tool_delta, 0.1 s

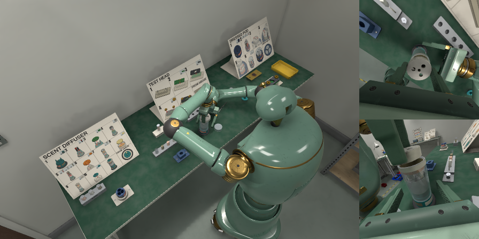R 89 1179 862, -36 24 -90, -93 2 37, 85. L 90 1091 846, 0 100 1, 41 -1 91, 59. Base. Camera 2090, -4 79 61, 100 6 0

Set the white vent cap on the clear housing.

R500500512500500500500 L500500500500500500488 B500500500
